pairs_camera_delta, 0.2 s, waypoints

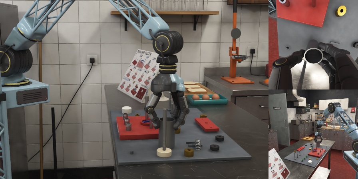R 115 115 1230, 0 98 19, 96 -5 26, 51, tips 0 -37 176, 30 23 178, 0 38 178, -30 21 178. Base. Camera 465, 0 -98 -20

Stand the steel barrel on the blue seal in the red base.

position x=+0 y=-31 z=-6 grip=-15 thumb thumb_x=+0 thumb_y=+19 thumb_z=-5 index index_x=+0 index_y=-12 index_z=-3 middle middle_x=+0 middle_y=-11 middle_z=-2 ring ring_x=+0 ring_y=-10 ring_z=-3 | base forward=+0 left=+0 turn_left=+0.0
